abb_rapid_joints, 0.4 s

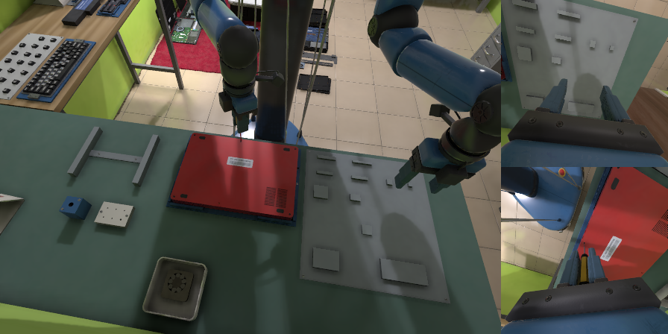R joints -28 -8 112 0 -104 85, 346 -73 100, -1 0 -100, 84 55 0, 18. L joints 17 9 98 0 -108 -17, 473 337 136, 0 1 -100, 0 100 1, 63. Torso joints 788. Base. Camera 789 14 633, -51 -7 -86, -16 99 2
T_ROB_R: MoveAbsJ [-27.9,-8.1,111.8,0.4,-103.9,84.7], vmax, fine, tool0;
T_ROB_R: g_MoveTo 17.6;
T_ROB_L: MoveAbsJ [17.0,9.5,98.5,-0.2,-107.7,-17.2], vmax, fine, tool0;
T_ROB_L: g_MoveTo 62.9;
Set_torso [788.2];
Set_base [0.0,0.0,0.0];

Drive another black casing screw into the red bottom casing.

T_ROB_R: MoveAbsJ [-28.0,-8.5,111.8,0.1,-103.2,136.7], vmax, fine, tool0;
T_ROB_R: g_MoveTo 0.5;
Set_base [0.1,0.0,0.0];
